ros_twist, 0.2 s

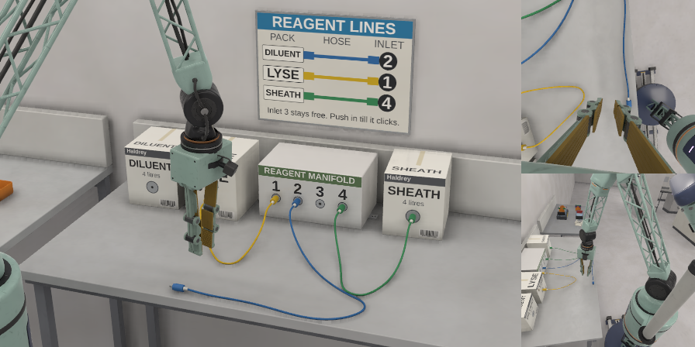R 556 23 1003, -2 8 -100, -90 -44 -2, 31. Base. Camera -119 -1606 1909, 42 82 -39, 89 -46 -2

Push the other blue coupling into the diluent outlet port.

twist: {linear: {x: -0.173, y: -0.063, z: -0.061}, angular: {x: 0.02, y: -0.03, z: 0.76}}
gripper: {position: 0.031}
cmd_vel: {linear: {x: 0.000, y: 0.000}, angular: {z: 0.00}}
